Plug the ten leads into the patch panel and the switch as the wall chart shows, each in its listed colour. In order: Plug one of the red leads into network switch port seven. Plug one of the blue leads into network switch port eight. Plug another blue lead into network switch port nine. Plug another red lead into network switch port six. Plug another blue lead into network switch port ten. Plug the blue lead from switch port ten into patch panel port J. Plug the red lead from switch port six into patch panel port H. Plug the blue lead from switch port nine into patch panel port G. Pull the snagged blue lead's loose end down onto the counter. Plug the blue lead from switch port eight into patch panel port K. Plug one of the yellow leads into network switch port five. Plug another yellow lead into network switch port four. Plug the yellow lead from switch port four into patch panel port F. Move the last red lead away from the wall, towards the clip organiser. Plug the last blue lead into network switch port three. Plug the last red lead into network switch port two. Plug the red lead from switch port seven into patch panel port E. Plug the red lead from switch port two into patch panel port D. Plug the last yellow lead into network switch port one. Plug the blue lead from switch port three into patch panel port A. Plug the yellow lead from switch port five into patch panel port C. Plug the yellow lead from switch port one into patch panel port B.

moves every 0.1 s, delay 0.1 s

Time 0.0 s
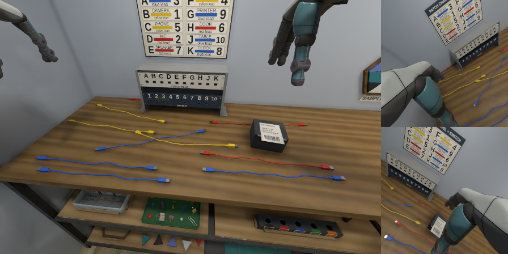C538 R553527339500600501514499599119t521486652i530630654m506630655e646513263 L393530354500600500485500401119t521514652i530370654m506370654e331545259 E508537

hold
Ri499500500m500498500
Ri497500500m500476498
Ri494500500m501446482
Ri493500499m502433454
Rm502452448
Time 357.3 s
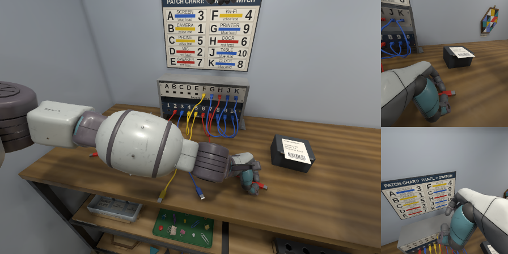C535 R517490394462584539571500570014t524534633i526583636m509554593e611489301 L552616331551584481465500406001t525459632i527430635m509446586e405539315 E495534

L498453497500499500500t500496499m500500496e497459495
L496449495500497500500i500504498m500500497e496460493
L492449500500492500500i500505497m500499497e492463492
L488456507500487500500t500495498i501506497e493469491
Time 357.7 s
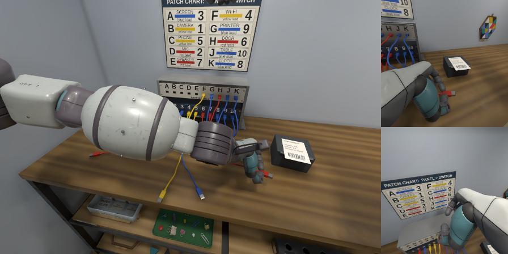C535 R517489394462584539571500570014t524534633i526583636m509554593e611489302 L552598330552584482467500406001t525460633i527429636m509446581e403524313 E495534

L485463513500483500500t500494497m500498499
L485469515500481501500t500493497i501507496
L485469518500480501500t501492497i502508496
L486470517500481501500t501491496i502509495
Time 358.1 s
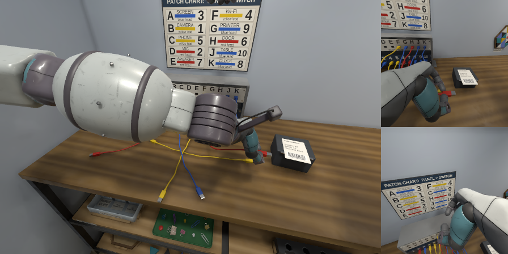C535 R517489394462584539571500570014t524534633i526583636m509554593e611489302 L546582335555584494488501401002t525459633i527429635m509444579e401514310 E495534

L486469517500481501500e506475495
L486469517500480501500t500490496i501510495e509473495
L485470518500480501500e510472494
L485475519500480502500
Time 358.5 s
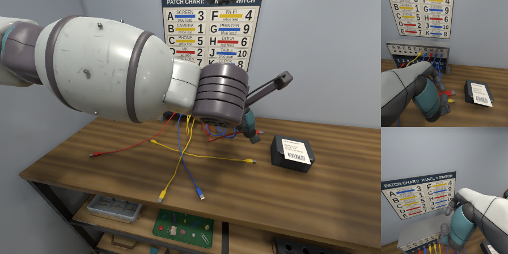C535 R517490394462584539571500570014t524534633i526583636m509554593e611489302 L540569342554584509516501401002t525459633i528430635m509444579e402505307 E495534

L483479522500481502500
L482486525500481501500
L479492528500480501500
L478497529500480501500
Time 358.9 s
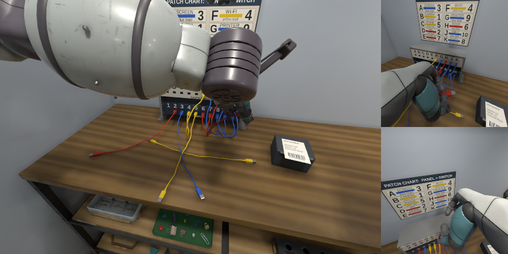C535 R517490394462584539571500570014t524534633i526583636m509554593e611489302 L533560351549584523541501409002t525459633i527429636m509444579e405498306 E495534

L478500530500480502500
L477502531500480502500e512496503
L477502531500480501500e513496503
L477501531501480501500
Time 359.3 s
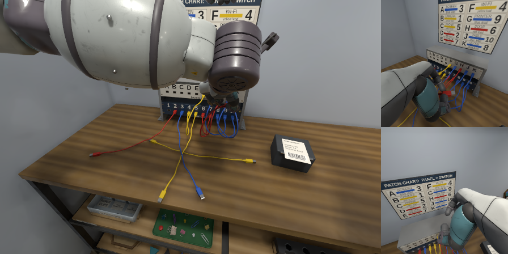C535 R517490394462584539571500570014t524534633i526583636m509554593e611489302 L523559363540585535565501424002t525459633i527429636m509444579e408496306 E495534

L477502531501480501500
L477503531500480501500
L477504532499480501500
L478503532500480501500
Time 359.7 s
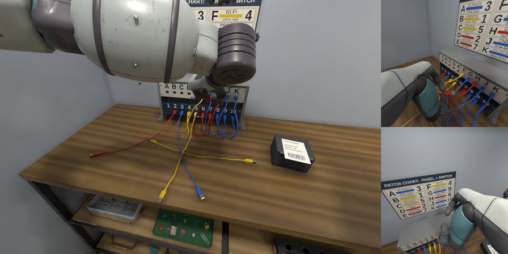C535 R517490394462584539571500570014t524534633i526583636m509554593e611489302 L513559376529585545583502444002t525459633i527429636m509444579e413497308 E495534

L478504532500480502500
L477505532500480502500
L480511532500482501500
L484522531500485500500
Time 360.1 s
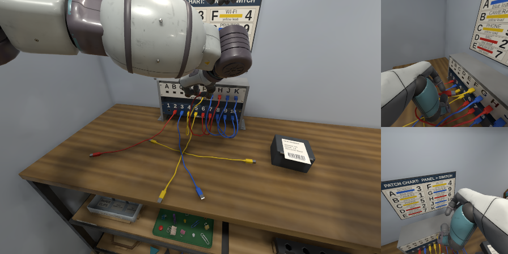C535 R517490394462584539571500570014t524534633i526583636m509554593e611489302 L503560389514585550595503469002t525459633i527429636m509444579e419499311 E495534

L491529532500489501500
L499528535e524518511
L506521533e522513508
L507513527
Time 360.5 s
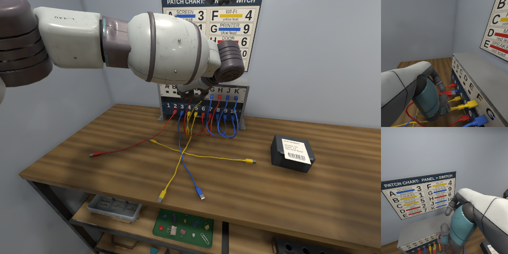C535 R517490394462584539571500570014t524534633i526583636m509554593e611489301 L499570402505586552599503485002t525459633i527429636m509444579e427506315 E495534

L505506518
hold
Lt500493497i501508496m500500499
Lt501492497i502509496
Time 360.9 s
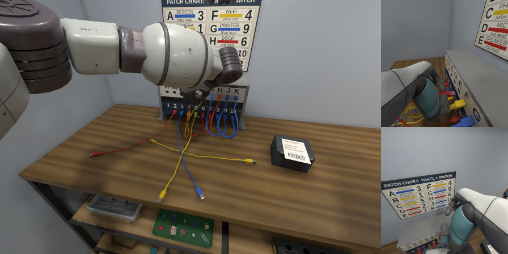C535 R517490394462584539571500570014t524534633i526583636m509554593e611489302 L500573410505585552599504484002t524459633i527429636m509444579e432509317 E495534

Lt501493497i502508496
Lt500495499i501506498
Li501506497
Lt501494498i501507497
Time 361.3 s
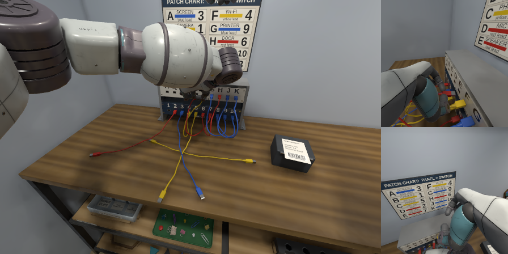C535 R517490394462584539571500570014t524534633i526583636m509554593e611489302 L500573410505585552599504484002t524459633i528430636m509444578e432509317 E495534

Lt501495498i501506497
hold
hold
L500499504500498500500
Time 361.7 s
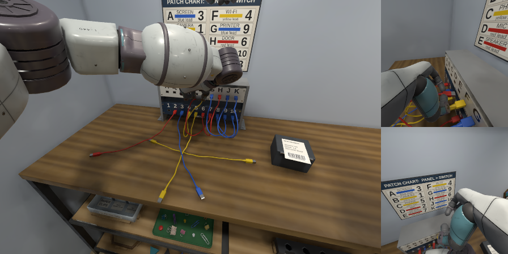C535 R517490394462584539571500570014t524534633i526583636m509554593e611489302 L500573410505585552599504484002t524459633i527430636m509444578e432509317 E495534

L498497508500497500500
L498497508501497500500t501494498i501507497
Li501506497
L500500501
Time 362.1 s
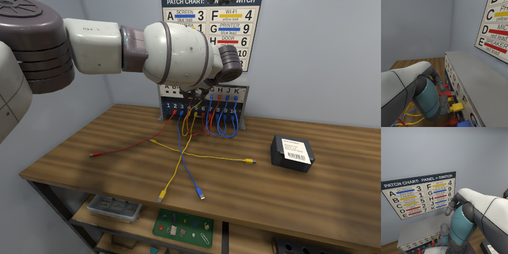C535 R517490394462584539571500570014t524534633i526583636m509554593e611489302 L500572412504585553599503487002t524459633i527430636m509444578e433509317 E495534

hold
L500500501
hold
hold
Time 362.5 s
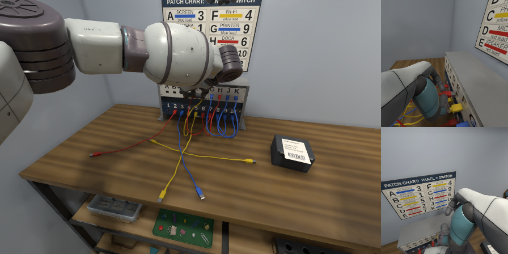C535 R517490394462584539571500570014t524534633i526583636m509554593e611489302 L500572412504585553599504487002t524459633i527430636m509444578e434509317 E495534

hold
L500500502
L500499504500499500500t501492497i501508496m500500501
L501500506t501489495i502511494
L502501506
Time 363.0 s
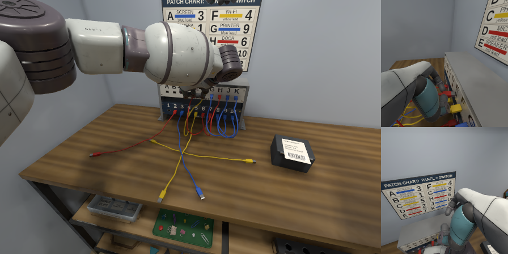C535 R517490394462584539571500570014t524534633i526583636m509554593e611489302 L500572413504585553599504488002t524459633i527430636m509444578e434509317 E495534

L501501505t502488494i503512493
L500500503t503486494i503514492
Lt503483493i503516491
Lt503481491i502518489
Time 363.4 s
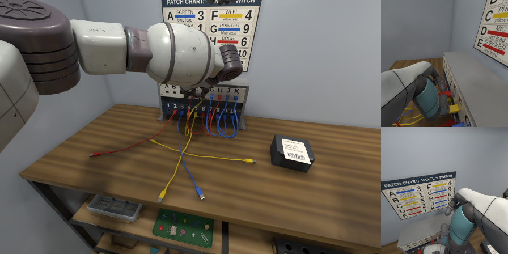C535 R517490394462584539571500570014t524534633i526583636m509554593e611489302 L500572415503585553599504488002t523459633i529430636m509444579e436510318 E495534

Lt504479490i504520488
Lt505477488i505522486
Lt504477488
hold
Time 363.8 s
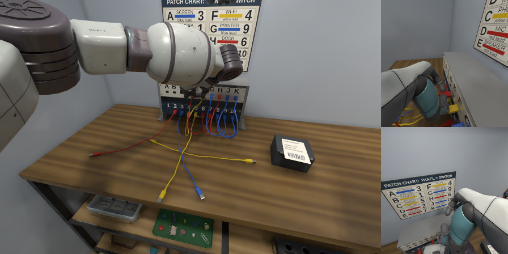C535 R517490394462584539571500570014t524534633i526583636m509554593e611489302 L500572415503585553599504488001t523459633i527430636m509444579e436510318 E495534

hold
L500502504501499500500
L500503506
L500503506
hold
L499502504
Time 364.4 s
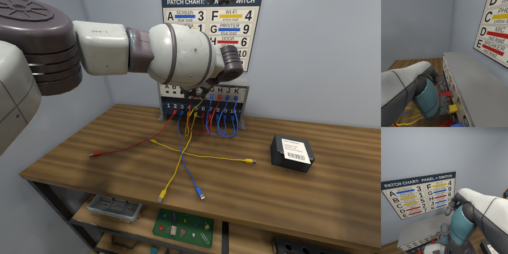C535 R517489394462584539571500570014t524534633i526583636m509554593e611489302 L501572416503584554599504488001t522459633i527430636m509444579e436510318 E495534

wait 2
L499501502t504479489i504520487
L499500500t503488494i502509493m500501506
Lt502499499i500497498m500501510
L500500499t502503500i499492499m500499509
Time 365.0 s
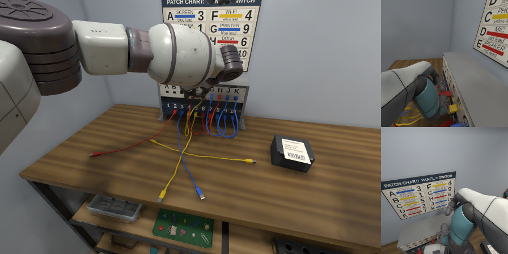C535 R517490394462584539571500570014t524534633i526583636m509554593e611489302 L501572415503584554599504488001t523459633i528430636m509444580e436510318 E495534

L500500496500499500500i499492499m500500507
L500501492500498499500t502504500i499493500m500501505
L500502490500497499500t500502500i499498500
L501502490500497500500t499500500
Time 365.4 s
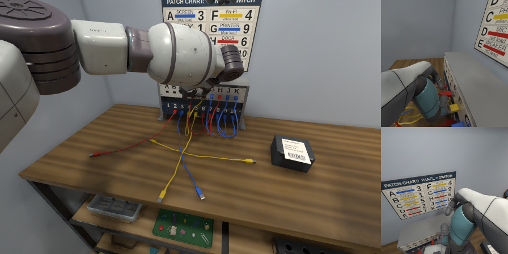C535 R517490394462584539571500570014t524534633i526583636m509554593e611489302 L501572414503584554599503489008t525462633i526421635m509445591e436510318 E495534

L501502494500498500500t499499500i500501500
L501501497
hold
hold
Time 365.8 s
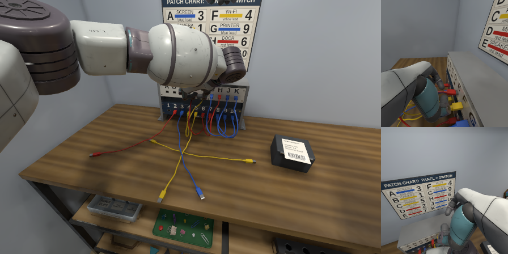C535 R517490394462584539571500570014t524534633i526583636m509554593e611489302 L501572411502584555600503492007t525461633i526421635m509446593e435510318 E495534

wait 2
Li500501500
Lt500496500i501504500
hold
Li500504500
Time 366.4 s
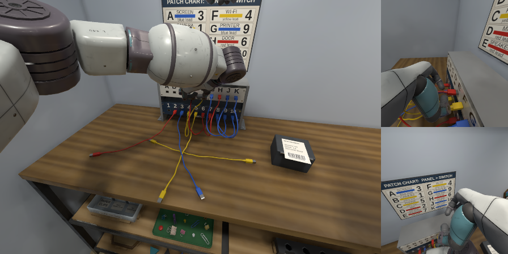C535 R517490394462584539571500570014t524534633i526583636m509554593e611489302 L501572411502584555600503493006t525461633i526423635m509446593e436510318 E495534

Lt499497500i500504500
Lt499497500i500504500
Lt499497500i500504500
Lt500496500i501505500
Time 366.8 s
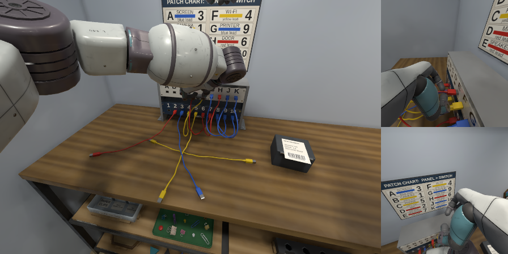C535 R517490394462584539571500570014t524534633i526583636m509554593e611489302 L501572411502584555600503492000t524457633i527427635m509446593e435510318 E495534

Lt500496500i501505501
Lt500496499i501505500
L500500501t500495499i501505499
L501501503t500495499i501505499
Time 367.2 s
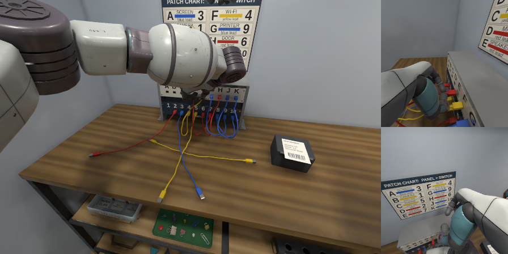C535 R517490394462584539571500570014t524534633i526583636m509554593e611489302 L501572411502584555600503492000t524455634i528433636m509446593e435510318 E495534

L501502506t500499499i500501499
L501502508t501491495i501508495m500500498
L501503510t503483490i503516490m500501496
L502503511t504478487i504521486
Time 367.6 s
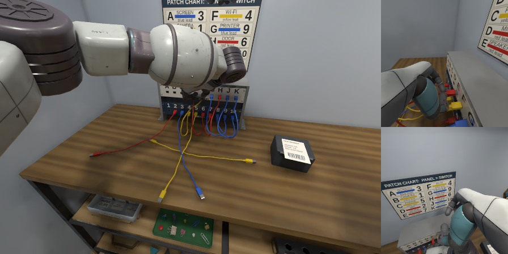C535 R517489394462584539571500570014t524534633i526583636m509554593e611489302 L501573412502584554600503492000t523453633i528434635m509446592e437510318 E495534

L502504512i504520488m500500496
L502504512m500500496
Lm500500496
Lm500500496
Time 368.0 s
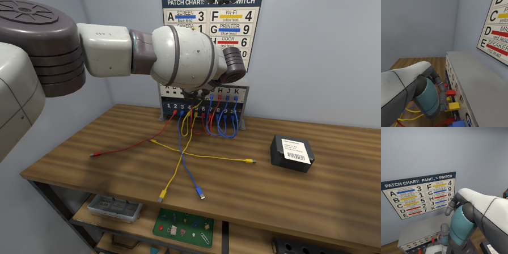C534 R517489394462584539571500570014t524534633i526583636m509554593e611489302 L502573414502584555600503492000t524451633i528435634m509446586e438511319 E495534

Lm500500496
Lm500500496
Lm500500497
Lm500499497
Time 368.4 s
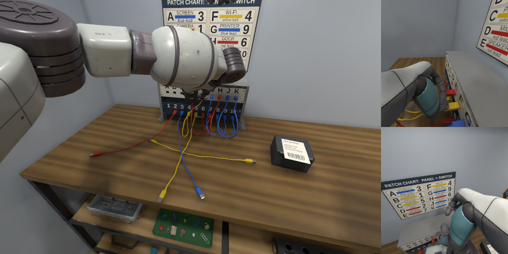C534 R517489394462584539571500570014t524534633i526583636m509554593e611489302 L502573414502584555600503492000t524452633i528435634m509446582e438511319 E495534

hold
Lt504480488m500499499
L500501503t503488492i502511493m500500503
L499500500t501502498i499495499m500500507
L499500499t500513500i498484500m500499510
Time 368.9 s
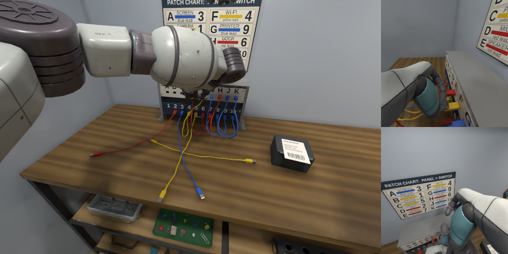C534 R517489394462584539571500570014t524534633i526582636m509554593e611489302 L502573414502583555600503492000t524452633i529435635m509445580e437511319 E495534

L500499499t500514501i496482501m499499509
L499495495t500515502m499500507
L498490489t501511501i499496501
L495483482t500507500m500501502
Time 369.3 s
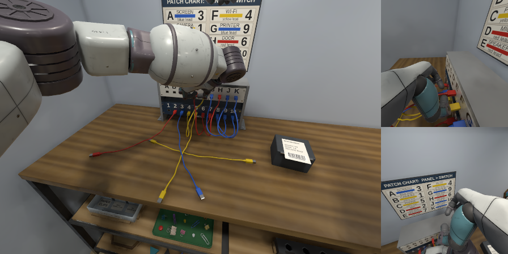C535 R517490394462584539571500570014t524534633i526583636m509554593e611489302 L501572412502584555600503492015t524467633i526417635m508445592e435509317 E495534

L489477478500501500500t500499500i500501500
L475474484500504500500t500496500
L460475492499506500500
L450478502499508499500
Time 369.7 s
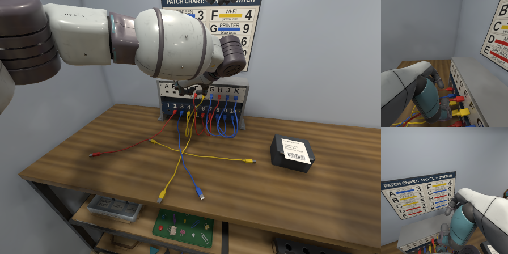C535 R517490394462584539571500570014t524534633i526583636m509554593e611489302 L496564405503583555599503490016t524468633i526417636m508446593e427504315 E495534

L448482508500509499500t500499500
L448484512500510500500
R500501500 L449485512500510500500e452494478
R494506498500499500500 L449484512500509499500
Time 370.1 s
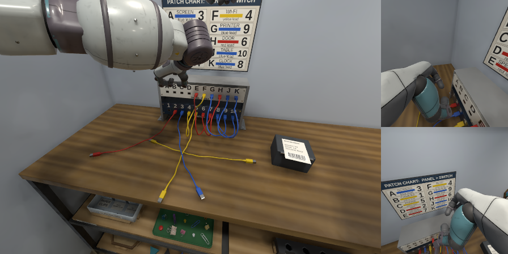C535 R517490394462584539571500570014t524534633i526582636m509554593e611489302 L477556407510584553598502478014t524466633i526417635m508446593e406500307 E495534

R486514496500497500500 L449483511501509499500
R476523493500494500500 L449484511501509499500
R470530492500493500500 L448486512501509499500
R466535491500492500500 L448485513500509500500e462504475
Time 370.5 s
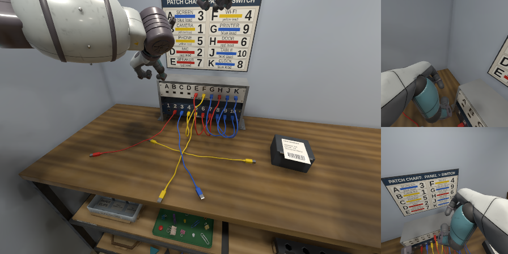C535 R512495392460584537568500573014t524534633i526583636m509554593e611491303 L456550412518584551594501465014t524466633i526417635m508446593e388500298 E495534

R463537490499491500500 L448485513500510500500e466502475
R462538489499490500500 L449484512501510500500
R462539488500490500500 L449484511501509499500
R461539489500491500500e489513512 L452485511501508499500
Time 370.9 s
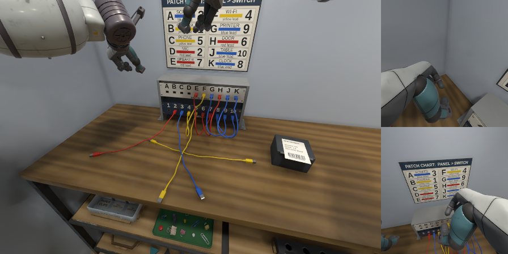C535 R497509388456584532559500581014t524534633i526583636m509554593e608496308 L436544417525584548588501453014t524466633i526417635m508446593e374501288 E495534

R462539489500491501500e487512512 L457488510501507499500
R462538489500491501500 L468491508501506500500
R462538489500490501500 L477493506500504500500
R462538489499490500500 L489496503
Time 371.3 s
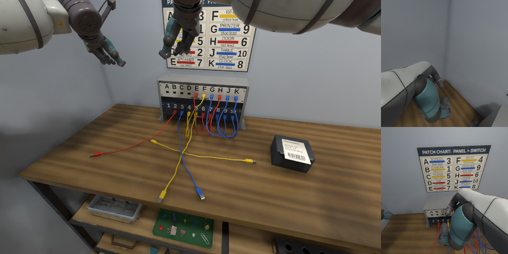C535 R481525383453584527548499588014t524534633i526583636m509554593e603502313 L419540420530584545583500444014t524466633i526417635m508446593e365505282 E495534

R462539489499491500500 L496498501
R462539489500491500500 L501500500501500500500
R461538489500491501500e481515512
R462538489500491501500e480517512
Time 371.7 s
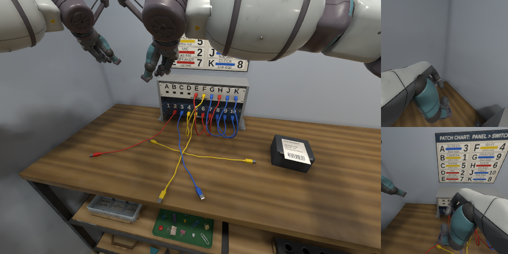C535 R465541379450584520536500593014t524534633i526582636m509554593e595509319 L416539421531584544582500443014t524466633i526417635m508446593e364505281 E495534

R461538489500491501500e479518512
R462539489500491500500
R462538489500491500500
R461538489500490501500
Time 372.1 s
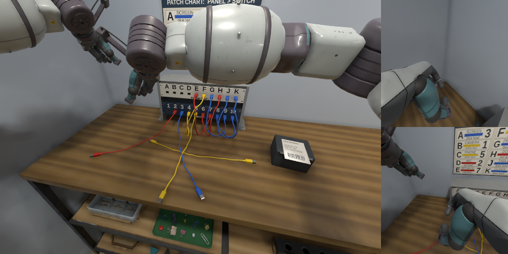C535 R449557374448584513524500597014t524534633i526583636m509554593e585516324 L416539421531584545582500443014t524466633i526417635m508446593e364505281 E495534

R461539489500490501500
R462539489500491501500
R461538489500491501500
R461538489500491500500e471521507
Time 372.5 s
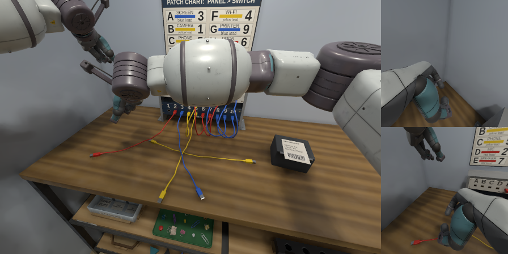C535 R433573369446584505511500599014t524534633i526583636m509554593e575526328 L416539421531584545582500443014t524466633i526417635m508446593e364505281 E495534

R462538489501491500500e470521506
R462538490501491501500e470523505
R463539490500491501500e470526504
R466538491500492501500e473524502
